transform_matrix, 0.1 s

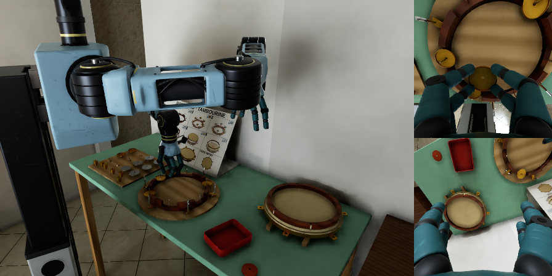R 522 -126 364, 0 0 -100, 0 100 0, 112, tips 19 -66 131, 19 66 131, -19 66 131, -19 -66 131. L 333 120 101, -1 0 -100, 35 -94 0, 23, tips 19 19 130, 19 -20 131, -19 -21 131, -19 20 130. Base. Camera 8 -817 651, 43 82 -38, 89 -46 0
right matrix: -1.000 0.001 -0.002 0.522 0.001 1.000 -0.002 -0.126 0.002 -0.002 -1.000 0.364; gripper: 0.112; thumb: 0.019 -0.066 0.131; index: 0.019 0.066 0.131; middle: -0.019 0.066 0.131; ring: -0.019 -0.066 0.131
left matrix: 0.937 0.348 -0.008 0.333 0.348 -0.938 0.001 0.120 -0.007 -0.003 -1.000 0.101; gripper: 0.023; thumb: 0.019 0.019 0.130; index: 0.019 -0.020 0.131; middle: -0.019 -0.021 0.131; ring: -0.019 0.020 0.130
base: 0.000 0.000 0.000

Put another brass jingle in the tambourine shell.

right matrix: -1.000 0.001 -0.001 0.522 0.001 1.000 -0.001 -0.126 0.001 -0.001 -1.000 0.364
left matrix: 0.938 0.347 -0.001 0.365 0.347 -0.938 -0.006 0.049 -0.003 0.006 -1.000 0.102; gripper: 0.008; thumb: 0.018 0.011 0.128; index: 0.020 -0.007 0.126; middle: -0.018 -0.007 0.126; ring: -0.018 0.006 0.126
